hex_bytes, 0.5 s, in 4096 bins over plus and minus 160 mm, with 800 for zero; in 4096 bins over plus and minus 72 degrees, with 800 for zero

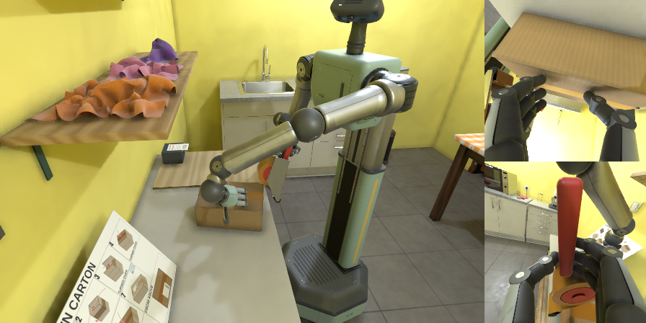R 161 482 904, -11 12 -99, -92 -39 5, 16, tips 0 -17 144, 23 18 147, 0 17 146, -23 15 146. L -43 657 841, 23 69 69, -97 20 13, 60, tips 0 39 144, 23 -38 147, 0 -38 146, -23 -38 147. Base. Camera 786, 0 50 87, 100 1 0

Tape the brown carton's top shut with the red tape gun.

821BF747488683C84EFD78008008008008008008008008008008008007FD8047FD8008008005938008797F28007858028007B87FF8007BE802800800800
